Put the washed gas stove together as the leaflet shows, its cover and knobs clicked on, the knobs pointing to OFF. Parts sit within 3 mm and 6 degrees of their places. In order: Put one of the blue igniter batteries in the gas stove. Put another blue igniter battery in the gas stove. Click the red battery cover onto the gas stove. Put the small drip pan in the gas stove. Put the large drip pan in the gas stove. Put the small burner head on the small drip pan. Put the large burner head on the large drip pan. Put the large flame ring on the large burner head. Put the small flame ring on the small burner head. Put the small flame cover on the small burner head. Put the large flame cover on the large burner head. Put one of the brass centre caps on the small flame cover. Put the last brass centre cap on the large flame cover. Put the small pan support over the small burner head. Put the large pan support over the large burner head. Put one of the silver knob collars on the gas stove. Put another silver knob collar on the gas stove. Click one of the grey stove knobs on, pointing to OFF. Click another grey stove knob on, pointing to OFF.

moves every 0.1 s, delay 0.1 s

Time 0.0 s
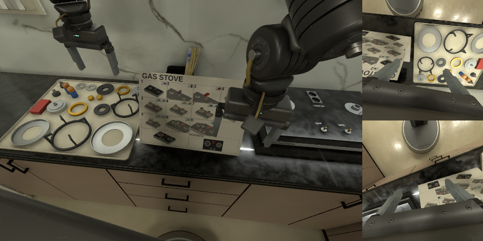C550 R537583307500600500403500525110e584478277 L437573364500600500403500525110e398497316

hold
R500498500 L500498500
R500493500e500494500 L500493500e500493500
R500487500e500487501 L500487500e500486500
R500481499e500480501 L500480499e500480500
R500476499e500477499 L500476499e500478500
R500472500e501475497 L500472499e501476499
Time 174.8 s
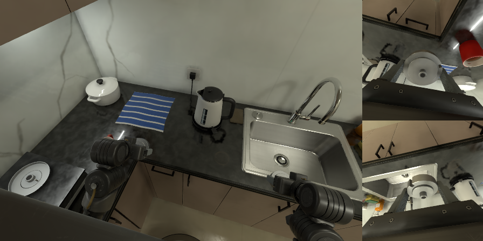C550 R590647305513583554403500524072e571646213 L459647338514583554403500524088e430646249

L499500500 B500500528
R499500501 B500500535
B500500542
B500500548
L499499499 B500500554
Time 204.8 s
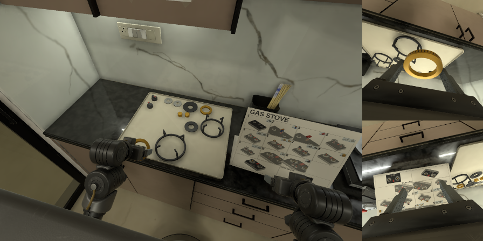C550 R590648305514583554403500525084e572646210 L458648338514583554403500525091e431646249

B500500581
B500500583
B500500585
B500500586
B500500587
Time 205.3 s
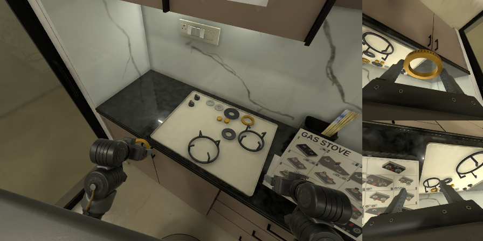C550 R590648306514583554403500525084e572646213 L458648338513583554403500524091e430646247

B500500586
B500500586
B500500583
B500500580
B500500577
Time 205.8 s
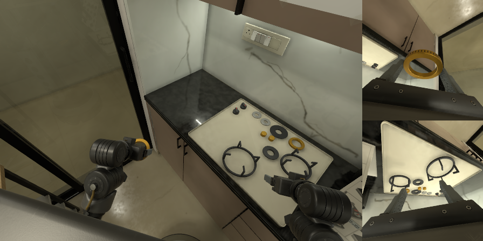C550 R590648305514583554403500525084e572646210 L458648338514583554403500524091e431646249

B500500574
B500500568
B500500562
B500500556
R501500499 B500500550
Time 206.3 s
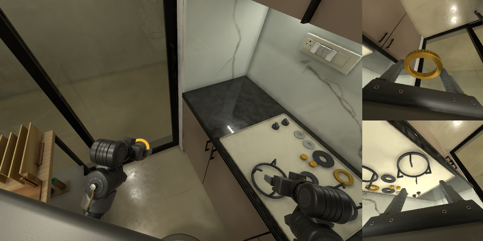C550 R590648306514583554403500525084e572646213 L458648338514583554403500524091e430646247

B500500542
L501499500 B500500536
B500500527
B500500519
R501500499 L501500500500501500500 B500500511
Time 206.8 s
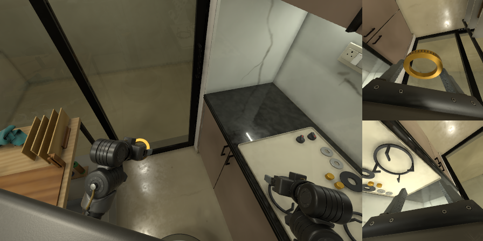C550 R590648305514583554403500525084e572646213 L459648338513583554403500524091e430646248

hold
L501499500
hold
hold
hold
R516503498499501500507
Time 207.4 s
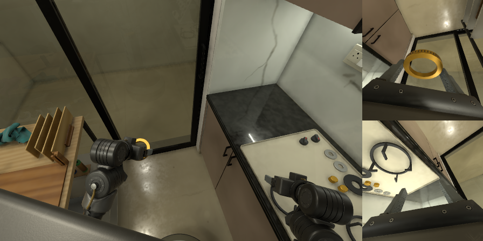C550 R590648305514583554403500525084e572646212 L459648338514583554403500525091e430646248

R534507496498503501500
R550511495497504501500
R558513494497505501500
R563513493497506501500
R565514492496506501500
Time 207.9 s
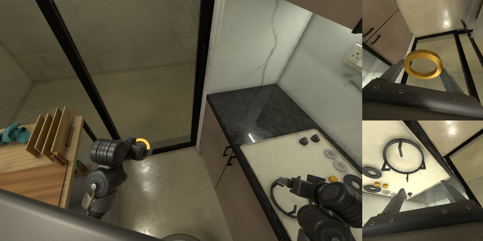C550 R608652303515585551404499529091e569646220 L459648338514583554403500525091e430646248

R567514492496506501500
R568514492496506501500
R567514493496507501500
R566514492496507501500
R566513492496506501500
